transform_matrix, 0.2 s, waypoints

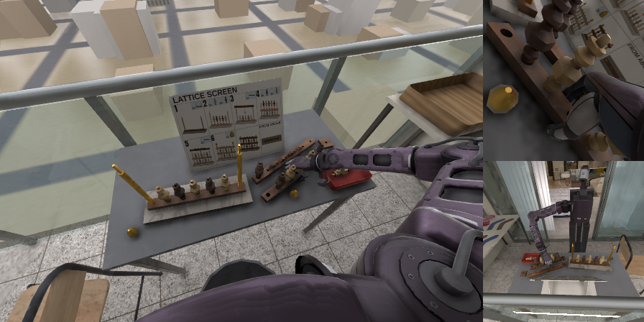R 419 -318 15, -1 0 -100, 78 63 0, 48, tips 12 10 104, 18 72 105, 3 69 105, -11 64 103, -23 62 92. Base. Head -15 54. Camera 121 -22 624, 56 -14 -81, -25 -97 0
matrix: -0.632 0.775 -0.006 0.419 0.775 0.632 0.004 -0.318 0.007 -0.002 -1.000 0.015; gripper: 0.048; thumb: 0.012 0.010 0.104; index: 0.018 0.072 0.105; middle: 0.003 0.069 0.105; ring: -0.011 0.064 0.103; little: -0.023 0.062 0.092
base: 0.000 0.000 0.000
head: -0.255 0.949

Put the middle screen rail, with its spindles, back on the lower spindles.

matrix: -0.632 0.775 -0.005 0.419 0.775 0.632 0.004 -0.318 0.006 -0.001 -1.000 0.015; gripper: 0.030; thumb: 0.012 0.024 0.104; index: 0.018 0.059 0.105; middle: 0.003 0.070 0.106; ring: -0.011 0.051 0.103; little: -0.023 0.062 0.091
